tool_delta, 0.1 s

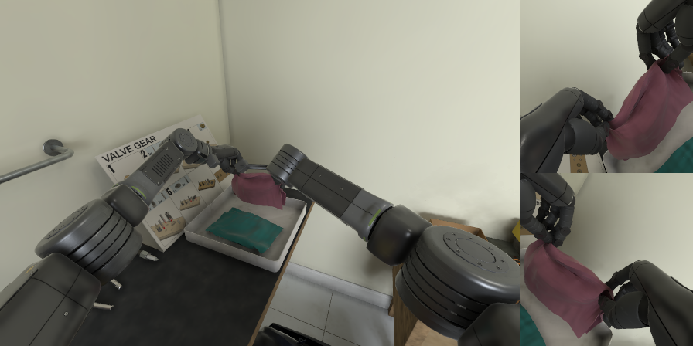R 49 370 605, 1 94 35, 8 -35 93, 0, tips 20 53 119, 21 66 126, 5 38 121, -12 49 122, -28 52 109. L -83 368 663, 23 94 26, -64 35 -68, 0, tips 15 -58 116, 24 -61 126, 3 -62 124, -13 -55 122, -28 -58 109. Base. Head 9 20. Camera 503, -1 48 88, 100 2 0

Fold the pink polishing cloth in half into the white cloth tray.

R498504501499499501500t501526481i499475490m501496497l500500500 L499499504500500501500t506479485i495527488m502510496r500500500l500500500 B500500500
